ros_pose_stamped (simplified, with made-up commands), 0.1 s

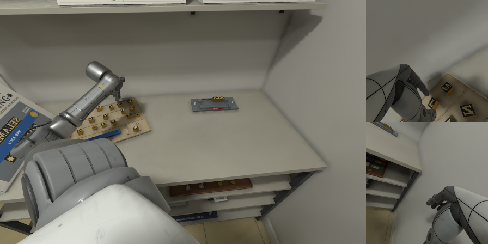R 468 -332 912, 0 0 -100, 91 42 0, 104, tips 9 -10 133, 25 112 135, 6 113 135, -11 113 131. L 295 849 875, 1 -1 -100, -45 -89 0, 18, tips 15 -27 134, 16 -75 135, 7 -47 80, -11 -43 71. Base. Head 50 43. Camera 105 65 1373, 47 56 -68, 77 -64 0
right_pose: {position: {x: 0.4679, y: -0.3318, z: 0.9117}, orientation: {x: -0.536, y: -0.844, z: 0.000, w: 0.000}}
right_gripper: {position: 0.1037}
right_thumb: {thumb_x: 0.0087, thumb_y: -0.0101, thumb_z: 0.1330}
right_index: {index_x: 0.0249, index_y: 0.1124, index_z: 0.1349}
right_middle: {middle_x: 0.0065, middle_y: 0.1128, middle_z: 0.1353}
right_ring: {ring_x: -0.0114, ring_y: 0.1132, ring_z: 0.1313}
left_pose: {position: {x: 0.2949, y: 0.8491, z: 0.8749}, orientation: {x: 0.973, y: -0.231, z: 0.005, w: 0.002}}
left_gripper: {position: 0.0177}
left_thumb: {thumb_x: 0.0147, thumb_y: -0.0268, thumb_z: 0.1340}
left_index: {index_x: 0.0164, index_y: -0.0745, index_z: 0.1350}
left_middle: {middle_x: 0.0071, middle_y: -0.0469, middle_z: 0.0799}
left_ring: {ring_x: -0.0109, ring_y: -0.0431, ring_z: 0.0709}
base: {forward: 0.0000, left: 0.0000, turn_left: 0.000}
head: {pan: 0.871, tilt: 0.752}

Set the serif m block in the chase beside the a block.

right_pose: {position: {x: 0.4678, y: -0.3318, z: 0.9117}, orientation: {x: -0.536, y: -0.844, z: 0.000, w: 0.001}}
right_thumb: {thumb_x: 0.0088, thumb_y: -0.0099, thumb_z: 0.1331}
right_index: {index_x: 0.0249, index_y: 0.1122, index_z: 0.1349}
right_middle: {middle_x: 0.0065, middle_y: 0.1127, middle_z: 0.1354}
right_ring: {ring_x: -0.0114, ring_y: 0.1130, ring_z: 0.1314}
left_pose: {position: {x: 0.2416, y: 0.8838, z: 0.8745}, orientation: {x: 0.975, y: -0.222, z: 0.001, w: 0.001}}
left_gripper: {position: 0.0175}
left_thumb: {thumb_x: 0.0151, thumb_y: -0.0266, thumb_z: 0.1341}
left_index: {index_x: 0.0163, index_y: -0.0733, index_z: 0.1350}
left_middle: {middle_x: 0.0070, middle_y: -0.0471, middle_z: 0.0800}
left_ring: {ring_x: -0.0109, ring_y: -0.0430, ring_z: 0.0709}
base: {forward: 0.0000, left: -0.0001, turn_left: 0.000}
